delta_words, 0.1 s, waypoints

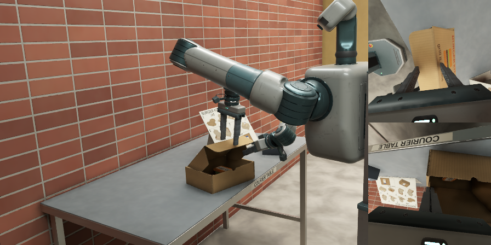R 264 499 1676, -53 46 72, -81 -3 -58, 2. L 177 410 1594, -8 99 11, -60 -14 79, 70. Base. Camera 624, -1 20 98, 100 6 0

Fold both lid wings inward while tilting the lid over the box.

R away 1 tipaway 0 close 2 L down 1 away 1 tipaway 0 B500500500
